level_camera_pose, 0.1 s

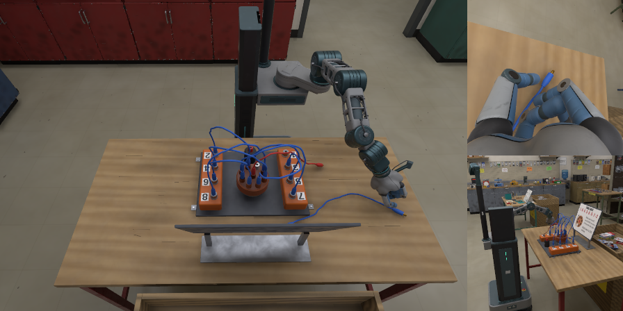R 642 933 516, 56 77 -30, -55 9 -83, 25, tips 0 -27 158, -15 0 130, 0 18 157, 23 0 97. Base. Camera 990, 0 78 62, 100 0 0
R661733379556577470445509417025t500500500i500500500m500500500r500500500 B500500500

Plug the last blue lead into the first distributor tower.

R663734375557576470445509417025i498500497r501500502
